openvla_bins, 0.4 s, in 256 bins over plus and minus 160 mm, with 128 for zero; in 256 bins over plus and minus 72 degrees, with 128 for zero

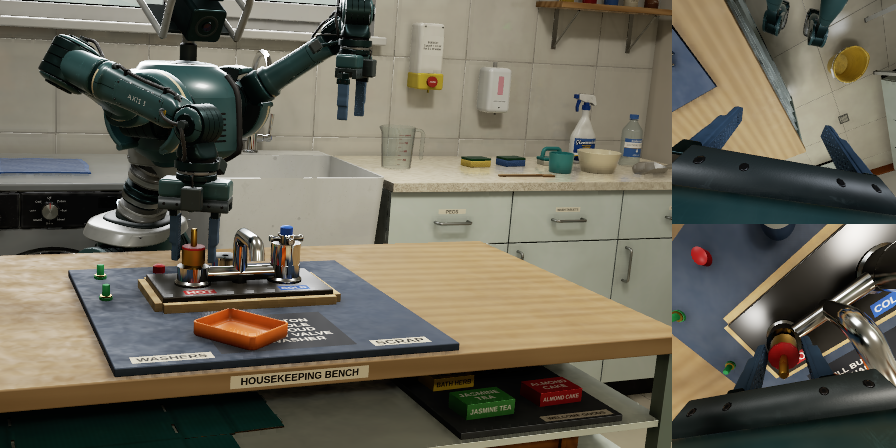R -228 47 1556, -6 98 20, 100 7 -3, 47. L 32 -236 2048, -6 98 20, 31 -17 94, 110. Base. Camera 458, 6 -98 -20

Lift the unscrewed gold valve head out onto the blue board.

128 128 127 123 207 145 109 128 128 128 128 128 128 255 128 128 128
